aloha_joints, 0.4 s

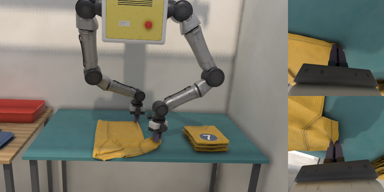R joints -6 36 -97 99 -9 -62 63, -57 -144 42, -3 4 -100, 60 -80 -5, 4. L joints 15 3 -76 67 16 -70 75, 252 -39 21, 0 3 -100, 9 -100 -3, 3. Torso joints 645. Base. Camera -1336 8 668, 96 -5 -29, -4 -100 5
[0.256, 0.057, -1.328, 1.171, 0.275, -1.220, 1.310, 0.03, -0.102, 0.620, -1.686, 1.725, -0.159, -1.079, 1.096, 0.04, 0.645, 0.000, 0.000, 0.000]

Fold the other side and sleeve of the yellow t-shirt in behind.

[0.254, 0.120, -1.339, 1.265, 0.299, -1.193, 1.320, 0.00, -0.155, 0.607, -1.641, 1.821, -0.195, -1.204, 1.173, 0.06, 0.646, 0.000, 0.000, 0.000]
